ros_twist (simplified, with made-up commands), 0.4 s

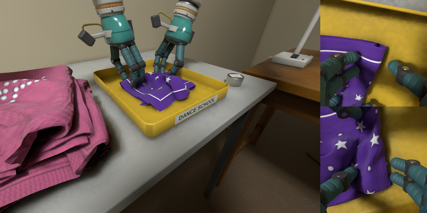R 479 -302 27, 7 36 -93, 98 -22 -1, 46, tips 0 -32 146, 12 31 147, -12 31 147. L 505 -199 28, -5 -13 -99, 99 13 -6, 40, tips 0 29 146, 12 -28 147, -12 -28 147. Base. Head -37 34. Camera 172 -53 173, 66 -50 -57, -60 -80 0

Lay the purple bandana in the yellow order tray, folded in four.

right_twist: {linear: {x: 0.000, y: 0.000, z: 0.000}, angular: {x: 0.00, y: 0.00, z: 0.00}}
right_gripper: {position: 0.029}
right_thumb: {thumb_x: 0.000, thumb_y: 0.023, thumb_z: 0.000}
right_index: {index_x: 0.000, index_y: -0.018, index_z: 0.000}
right_middle: {middle_x: 0.000, middle_y: -0.022, middle_z: 0.000}
left_twist: {linear: {x: -0.003, y: 0.000, z: -0.006}, angular: {x: 0.00, y: 0.00, z: 0.00}}
left_gripper: {position: 0.025}
left_thumb: {thumb_x: 0.000, thumb_y: -0.019, thumb_z: 0.000}
left_index: {index_x: 0.000, index_y: 0.018, index_z: 0.000}
left_middle: {middle_x: 0.000, middle_y: 0.018, middle_z: 0.000}
cmd_vel: {linear: {x: 0.000, y: 0.000}, angular: {z: 0.000}}
head: {pan: 0.00, tilt: 0.00}
